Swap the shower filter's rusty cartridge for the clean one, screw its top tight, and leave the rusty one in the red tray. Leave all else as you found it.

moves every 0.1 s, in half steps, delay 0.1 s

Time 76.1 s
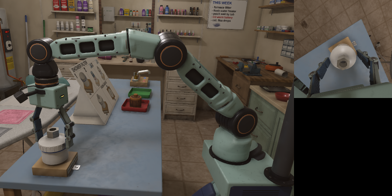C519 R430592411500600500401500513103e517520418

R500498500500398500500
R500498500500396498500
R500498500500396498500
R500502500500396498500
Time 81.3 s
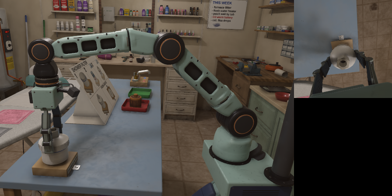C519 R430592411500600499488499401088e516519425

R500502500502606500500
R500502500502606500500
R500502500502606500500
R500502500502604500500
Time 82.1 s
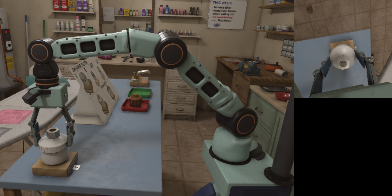C519 R430592411500600500401500516088e517520417

R500502500500604500500
R500502500500598500500
R500502500500586500500
R500502500500572500500
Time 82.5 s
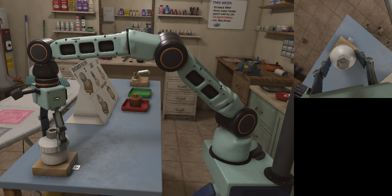C519 R429592411500600500437500578088e517521414

R500502500500558500500
R500502500500546500500
R500502500500540500500
R502502500502528500500
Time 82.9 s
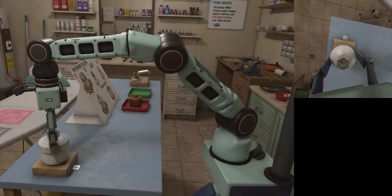C519 R429593411500600500468500595088e517521413

R500502500502518500500
hold
R500500500500506500500
hold
hold
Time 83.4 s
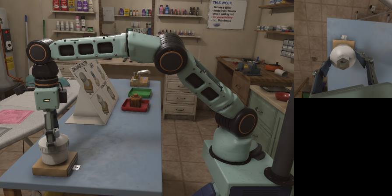C519 R429593411500600500472500596088e517522412

R500502500500506500524
hold
R500500500
hold
hold
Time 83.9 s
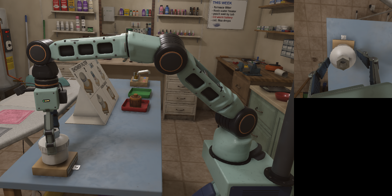C519 R430593411500600500475500597112e517522412

R500500500
R500494500
R500482500
R500464502
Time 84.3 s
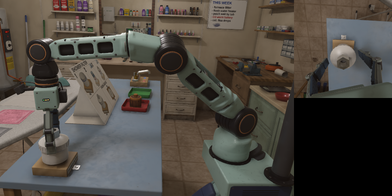C519 R430591411500600500475500597112e517522412

R502442502500500502500
R506430502498498506500
R512430501499494510500
R520436503499490516500
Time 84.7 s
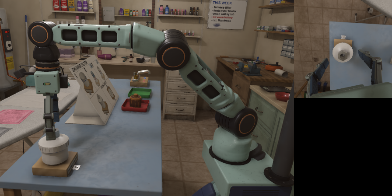C519 R431577412496600500473499596112e521517414

R528440504498488522500
R532446506498488524500
R530452506498488526500
R524462504499490520500
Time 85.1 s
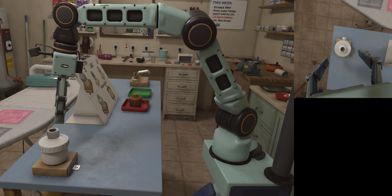C519 R437565412477597497465495593112e541502417

R518474503499492514500
R508486501
R504494500500498502500
hold
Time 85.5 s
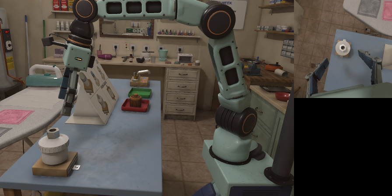C519 R440561413471596495462493592112e548498419

hold
hold
hold
hold
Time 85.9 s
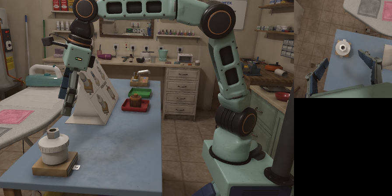C519 R440561413471596495461493592112e548498419

hold
hold
hold
hold
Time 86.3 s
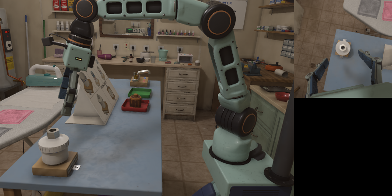C519 R440562413471596495461493592112e548498419

done
